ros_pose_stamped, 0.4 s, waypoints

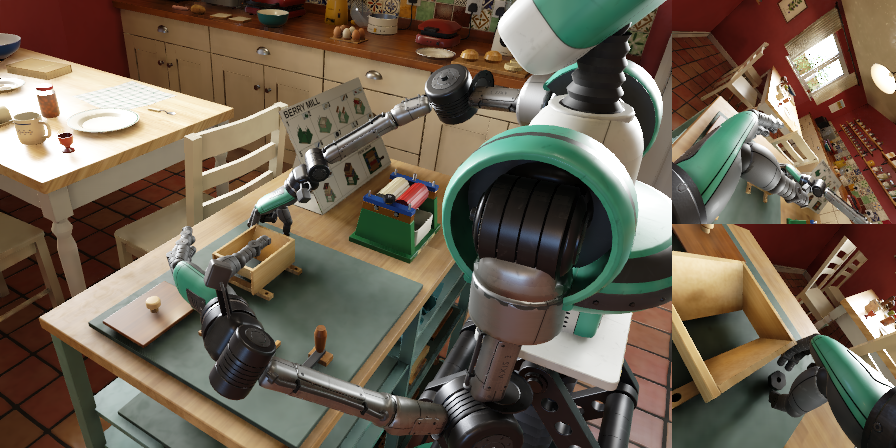R 629 -107 37, 0 0 -100, 88 48 -1, 39, tips 15 20 124, 24 74 125, 6 74 126, -10 40 66, -21 39 60. L 410 279 322, 31 -95 8, -95 -30 12, 96, tips 15 12 123, 21 -106 124, 4 -106 125, -13 -107 122, -28 -104 102. Base. Camera -33 735 738, 42 -74 -52, -85 -52 5
right_pose: {position: {x: 0.6285, y: -0.1071, z: 0.0366}, orientation: {x: -0.509, y: -0.860, z: 0.003, w: 0.000}}
right_gripper: {position: 0.0394}
right_thumb: {thumb_x: 0.0149, thumb_y: 0.0195, thumb_z: 0.1243}
right_index: {index_x: 0.0238, index_y: 0.0739, index_z: 0.1254}
right_middle: {middle_x: 0.0064, middle_y: 0.0739, middle_z: 0.1255}
right_ring: {ring_x: -0.0095, ring_y: 0.0398, ring_z: 0.0659}
right_little: {little_x: -0.0210, little_y: 0.0386, little_z: 0.0595}
left_pose: {position: {x: 0.4100, y: 0.2792, z: 0.3221}, orientation: {x: 0.573, y: -0.365, z: 0.568, w: 0.464}}
left_gripper: {position: 0.0960}
left_thumb: {thumb_x: 0.0150, thumb_y: 0.0120, thumb_z: 0.1231}
left_index: {index_x: 0.0211, index_y: -0.1056, index_z: 0.1242}
left_middle: {middle_x: 0.0040, middle_y: -0.1062, middle_z: 0.1253}
left_ring: {ring_x: -0.0126, ring_y: -0.1069, ring_z: 0.1215}
left_little: {little_x: -0.0281, little_y: -0.1044, little_z: 0.1022}
base: {forward: 0.0000, left: 0.0000, turn_left: 0.000}

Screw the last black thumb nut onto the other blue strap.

right_pose: {position: {x: 0.6290, y: -0.1067, z: 0.0311}, orientation: {x: -0.509, y: -0.861, z: 0.003, w: -0.001}}
right_gripper: {position: 0.0359}
right_thumb: {thumb_x: 0.0149, thumb_y: 0.0225, thumb_z: 0.1243}
right_index: {index_x: 0.0237, index_y: 0.0710, index_z: 0.1253}
right_middle: {middle_x: 0.0064, middle_y: 0.0710, middle_z: 0.1255}
right_ring: {ring_x: -0.0096, ring_y: 0.0399, ring_z: 0.0660}
right_little: {little_x: -0.0207, little_y: 0.0386, little_z: 0.0595}
left_pose: {position: {x: 0.4099, y: 0.2793, z: 0.3221}, orientation: {x: 0.573, y: -0.365, z: 0.568, w: 0.464}}
